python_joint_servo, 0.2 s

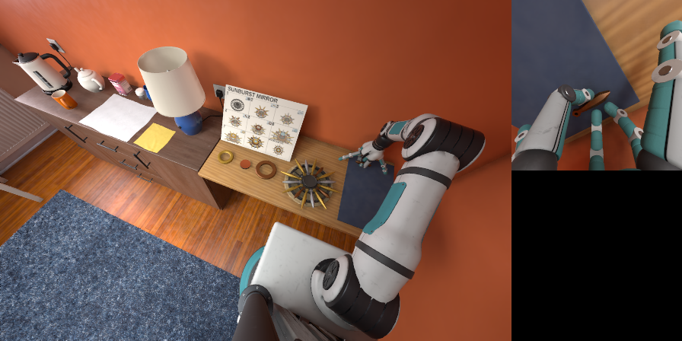R joints 9 57 76 1 42 -12, 712 -95 24, 7 0 -100, 100 3 7, 25, tips 0 -20 147, 113 -37 129, 12 16 147, -12 16 146, -112 -36 129. Torso joints 710. Base. Camera 5 213 830, 46 20 -87, 40 -91 0
arm.servo_j([0.152, 1.001, 1.327, 0.023, 0.739, -0.203])
arm.gripper.move(0.025)
arm.move_thumb(0.000, -0.020, 0.147)
arm.move_index(0.113, -0.037, 0.129)
arm.move_middle(0.012, 0.016, 0.147)
arm.move_ring(-0.012, 0.016, 0.146)
arm.move_little(-0.112, -0.036, 0.129)
torso.move(0.710)
base.move(0.000, 0.000, 0.000)

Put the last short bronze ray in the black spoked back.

arm.servo_j([0.147, 1.041, 1.247, 0.004, 0.837, -0.200])
arm.move_thumb(0.000, -0.021, 0.147)
arm.move_index(0.113, -0.037, 0.128)
arm.move_middle(0.013, 0.017, 0.147)
arm.move_little(-0.113, -0.036, 0.129)
